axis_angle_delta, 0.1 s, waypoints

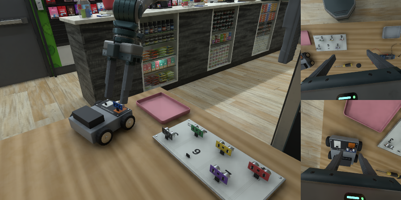R 740 -378 106, 34 6 -94, -16 99 0, 64. L 688 101 303, 0 0 -100, 0 100 0, 128. Camera 988 113 378, -54 -69 -47, -77 64 -5

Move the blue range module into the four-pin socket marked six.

right position: -0.2 -0.1 -2.5; rotation: -0.57 0.68 -0.46 0.5
left position: 0.1 0.0 -0.1; rotation: -0.65 -0.74 0.14 0.1
